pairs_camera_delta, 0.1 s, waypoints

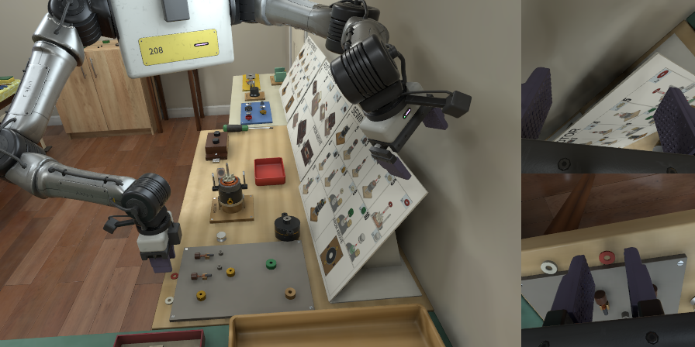R -213 192 782, 5 85 53, -4 -53 85, 30. L 256 -45 582, 64 58 51, -62 78 -10, 94. Base. Camera 1415, -5 -85 -53

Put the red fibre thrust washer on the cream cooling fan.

R: position x=+2 y=+22 z=+11 rotation rx=+0.0 ry=-0.5 rz=-0.1 | L: position x=+0 y=+0 z=+1 rotation rx=+0.1 ry=-0.6 rz=+0.6 | base forward=+0 left=+0 turn_left=+0.0
